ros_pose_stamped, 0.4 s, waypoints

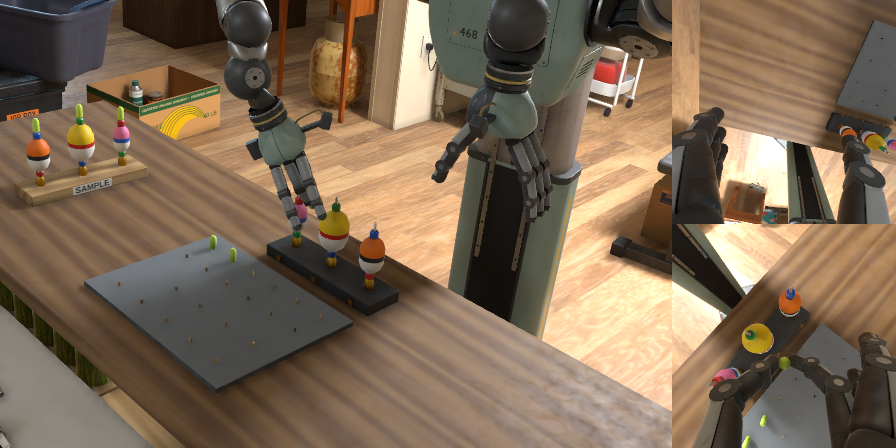R 448 -157 187, -27 42 -87, 84 54 0, 7, tips 0 -13 145, 23 86 141, 0 12 147, -23 81 144. L 527 189 346, 0 0 -100, 0 -100 0, 126, tips 0 76 145, 23 -74 147, 0 -74 147, -23 -74 147. Base. Camera 1559 603 844, -75 -47 -46, -57 82 8
right_pose: {position: {x: 0.4482, y: -0.1565, z: 0.1871}, orientation: {x: -0.461, y: -0.850, z: -0.123, w: 0.224}}
right_gripper: {position: 0.0068}
right_thumb: {thumb_x: 0.0000, thumb_y: -0.0127, thumb_z: 0.1451}
right_index: {index_x: 0.0230, index_y: 0.0863, index_z: 0.1413}
right_middle: {middle_x: 0.0000, middle_y: 0.0118, middle_z: 0.1470}
right_ring: {ring_x: -0.0230, ring_y: 0.0813, ring_z: 0.1438}
left_pose: {position: {x: 0.5271, y: 0.1892, z: 0.3459}, orientation: {x: -1.000, y: 0.000, z: 0.001, w: 0.000}}
left_gripper: {position: 0.1261}
left_thumb: {thumb_x: 0.0000, thumb_y: 0.0757, thumb_z: 0.1449}
left_index: {index_x: 0.0230, index_y: -0.0741, index_z: 0.1465}
left_middle: {middle_x: 0.0000, middle_y: -0.0740, middle_z: 0.1465}
left_ring: {ring_x: -0.0230, ring_y: -0.0740, ring_z: 0.1465}
base: {forward: 0.0000, left: 0.0000, turn_left: 0.000}

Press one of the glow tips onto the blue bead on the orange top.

right_pose: {position: {x: 0.4201, y: -0.0857, z: 0.1943}, orientation: {x: -0.456, y: -0.852, z: -0.121, w: 0.227}}
right_gripper: {position: 0.0000}
right_thumb: {thumb_x: 0.0000, thumb_y: 0.0026, thumb_z: 0.1382}
right_index: {index_x: 0.0230, index_y: 0.0823, index_z: 0.1437}
right_middle: {middle_x: 0.0000, middle_y: -0.0124, middle_z: 0.1351}
right_ring: {ring_x: -0.0230, ring_y: 0.0776, ring_z: 0.1453}
left_pose: {position: {x: 0.5269, y: 0.1892, z: 0.3460}, orientation: {x: -1.000, y: 0.000, z: 0.001, w: 0.000}}
base: {forward: 0.0004, left: 0.0003, turn_left: 0.000}
